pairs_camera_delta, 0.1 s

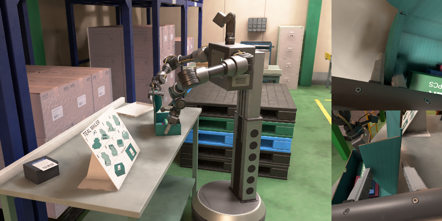R -67 -57 2135, 4 58 -82, -99 -9 -12, 56. L 1 135 1962, -40 89 24, -8 -30 95, 9. Base. Camera 1589, -1 -95 -30

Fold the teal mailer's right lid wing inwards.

R: position x=-6 y=-5 z=-21 rotation rx=+0.2 ry=+1.0 rz=-3.1 grip=-29 | L: position x=+0 y=+0 z=+1 rotation rx=-0.2 ry=-0.1 rz=-0.1 grip=-2 | base forward=+0 left=+0 turn_left=+0.0
